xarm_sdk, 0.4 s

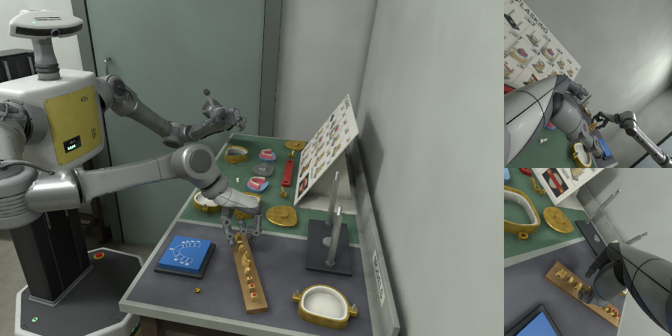R 772 -248 55, 8 -16 -98, 89 45 0, 17, tips 15 28 134, 16 74 135, 7 47 80, -11 43 71. L 570 162 193, 3 -100 -2, -99 -2 -17, 104, tips 9 10 133, 25 -112 135, 7 -113 135, -11 -113 131. Camera 952 -893 587, -22 87 -45, 96 27 4
right.set_servo_cartesian([771.7, -247.9, 55.0, 180.0, 10.1, 117.0])
right.set_gripper_position(136)
right.move_thumb(14.8, 27.5, 134.3)
right.move_index(16.3, 73.6, 135.3)
right.move_middle(6.8, 46.9, 80.2)
right.move_ring(-10.7, 43.4, 71.3)
left.set_servo_cartesian([570.0, 162.1, 193.3, -96.0, -80.2, -172.5])
left.set_gripper_position(850)
left.move_thumb(8.8, 9.9, 133.1)
left.move_index(24.9, -112.5, 134.8)
left.move_middle(6.5, -112.5, 135.3)
left.move_ring(-11.4, -113.2, 131.3)

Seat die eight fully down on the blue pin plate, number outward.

right.set_servo_cartesian([771.4, -246.9, 39.5, 180.0, 10.1, 117.0])
right.set_gripper_position(76)
right.move_thumb(15.8, 32.5, 134.3)
right.move_index(16.3, 69.6, 135.3)
right.move_middle(6.7, 46.9, 80.0)
right.move_ring(-10.6, 43.4, 71.8)
left.set_servo_cartesian([570.0, 161.9, 193.3, -96.1, -80.1, -172.5])
